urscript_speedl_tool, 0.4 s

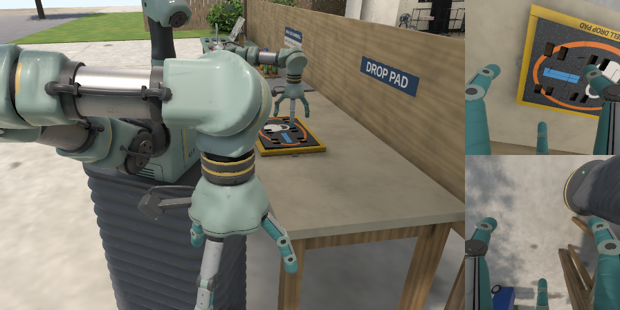R -8 339 332, 0 100 0, 37 0 93, 142, tips 0 -82 147, 71 41 147, -71 41 147. L 237 502 1336, 0 100 0, -79 0 61, 136, tips 0 75 147, 67 -39 147, -66 -39 147. Base. Camera 1498, -1 45 89, 100 2 0

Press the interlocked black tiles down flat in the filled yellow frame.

speedl(in_tool([0.000, 0.000, 0.000, 0.00, 0.00, 0.00]), a=5) # right
rq_move(0) # right
set_thumb([0.000, 0.000, 0.000]) # right
set_index([0.000, 0.000, 0.000]) # right
set_middle([0.000, 0.000, 0.000]) # right
speedl(in_tool([-0.043, 0.075, 0.119, 0.01, -0.01, 1.14]), a=5) # left
rq_move(4) # left
set_thumb([0.000, 0.002, 0.001]) # left
set_index([0.000, 0.000, 0.000]) # left
set_middle([0.000, 0.000, 0.000]) # left
set_base([0.000, 0.000, 0.000])
